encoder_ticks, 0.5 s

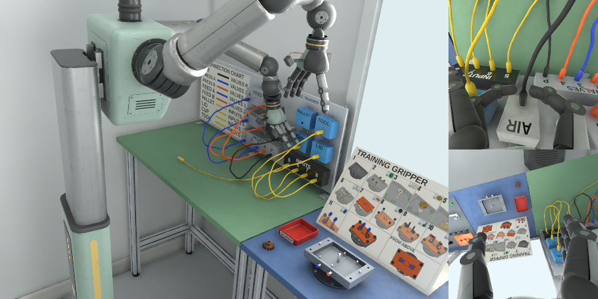R joints 151 44 -136 108 -80 38 51, 480 -313 1336, 0 0 -100, 0 100 0, 126, tips 0 -75 145, 23 74 147, 0 74 147, -23 74 147. L joints 92 10 -116 66 -58 7 67, 666 49 1023, 17 -10 -98, -13 98 -12, 18, tips 0 18 129, 23 -103 129, 0 -17 130, -23 -101 130. Torso joints 912. Base. Camera -313 -1207 1707, 46 78 -42, 88 -48 6
3766,2546,503,3281,1132,2485,2624,126,0,-75,145,23,74,147,0,74,147,-23,74,147,3098,2160,733,2797,1392,2123,2815,18,0,18,129,23,-103,129,0,-17,130,-23,-101,130,912,0,0,2048

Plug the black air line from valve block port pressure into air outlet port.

3766,2546,503,3281,1132,2485,2624,126,0,-75,145,23,74,147,0,74,147,-23,74,147,3098,2164,735,2808,1391,2118,2820,15,0,17,129,23,-102,129,0,-15,130,-23,-104,128,912,0,0,2048
